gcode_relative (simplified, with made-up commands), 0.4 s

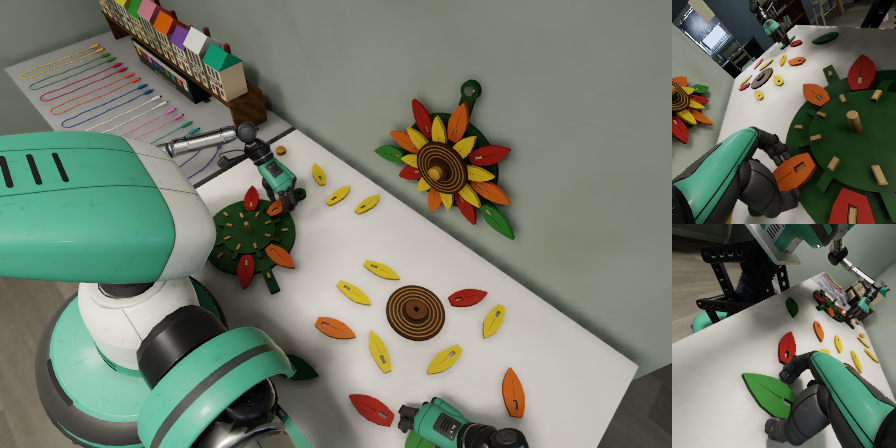R 285 -427 16, -1 0 -100, -11 99 1, 59, tips 15 10 124, 23 84 125, 7 84 125, -10 40 66, -21 39 60. L 463 226 31, -1 -2 -100, -8 100 -1, 38, tips 15 -18 124, 24 -71 125, 6 -71 125, -10 -43 56, -22 -42 51. Base. Camera 85 -392 855, 43 44 -79, 71 -70 0

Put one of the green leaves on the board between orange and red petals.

T1 G91 G1 X-0.5 Y-0.4 Z-2.9 A0.0 B0.0 C0.0 S59.2
T2 G91 G1 X-0.4 Y0.3 Z-0.7 A0.0 B0.0 C0.0 S23.4
